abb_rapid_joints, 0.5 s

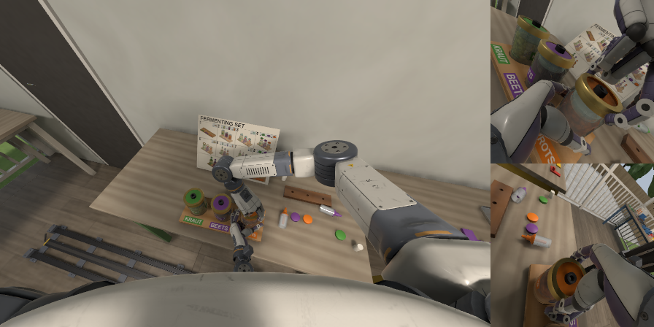R joints 69 4 -104 81 91 -103 -146, 388 -23 137, 1 -1 -100, -67 -74 0, 82, tips 15 -2 125, 24 96 126, 6 95 125, -10 42 56, -22 42 51. L joints -22 1 -41 87 78 43 0, 379 -19 63, 75 -56 -34, -60 -80 0, 96, tips 15 11 123, 24 -105 125, 6 -105 125, -10 -40 66, -22 -40 59. Torso joints 914. Base. Head 0 52. Camera 125 0 768, 62 0 -79, 0 -100 0
T_ROB_R: MoveAbsJ [68.9,4.2,-104.3,80.6,90.8,-103.4,-146.1], vmax, fine, tool0;
T_ROB_R: g_MoveTo 82.3;
T_ROB_R: Set_thumb [15.0,-1.7,124.6];
T_ROB_R: Set_index [24.2,95.7,125.6];
T_ROB_R: Set_middle [6.0,95.4,125.3];
T_ROB_R: Set_ring [-10.0,42.3,56.1];
T_ROB_R: Set_little [-21.9,41.9,51.0];
T_ROB_L: MoveAbsJ [-22.0,0.8,-40.5,87.0,77.8,43.2,0.0], vmax, fine, tool0;
T_ROB_L: g_MoveTo 96.0;
T_ROB_L: Set_thumb [14.9,11.1,123.3];
T_ROB_L: Set_index [23.6,-104.7,124.6];
T_ROB_L: Set_middle [6.1,-105.0,124.8];
T_ROB_L: Set_ring [-10.1,-40.0,66.1];
T_ROB_L: Set_little [-21.7,-39.5,59.3];
Set_torso [914.0];
Set_base [0.0,0.0,0.0];
Set_head [-0.1,52.0];

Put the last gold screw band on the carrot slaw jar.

T_ROB_R: MoveAbsJ [64.5,12.3,-95.5,79.9,98.5,-93.7,-119.0], vmax, fine, tool0;
T_ROB_R: g_MoveTo 66.1;
T_ROB_R: Set_thumb [16.0,26.9,124.1];
T_ROB_R: Set_index [22.2,80.7,126.6];
T_ROB_R: Set_middle [6.0,79.4,124.3];
T_ROB_R: Set_ring [-10.0,42.9,56.1];
T_ROB_R: Set_little [-21.5,41.9,50.9];
T_ROB_L: MoveAbsJ [-22.0,0.8,-40.5,87.0,77.7,43.3,0.1], vmax, fine, tool0;
T_ROB_L: g_MoveTo 81.7;
T_ROB_L: Set_thumb [15.0,1.2,124.6];
T_ROB_L: Set_index [23.5,-97.7,125.5];
T_ROB_L: Set_middle [6.1,-94.4,125.7];
T_ROB_L: Set_ring [-10.4,-40.3,65.7];
T_ROB_L: Set_little [-21.5,-39.5,58.9];
Set_base [0.0,0.1,0.0];
